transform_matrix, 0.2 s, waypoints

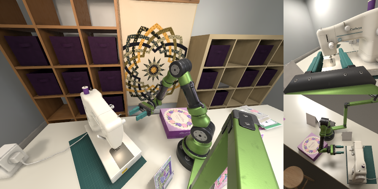R 332 112 210, 16 99 0, 99 -16 0, 52. Camera 36 428 575, 54 -70 -47, -79 -61 0
matrix: 0.000 0.986 0.165 0.332 0.003 -0.165 0.986 0.112 1.000 0.000 -0.003 0.210; gripper: 0.052

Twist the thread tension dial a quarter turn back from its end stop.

matrix: 0.080 0.983 0.165 0.335 -0.015 -0.164 0.986 0.123 0.997 -0.082 0.001 0.210
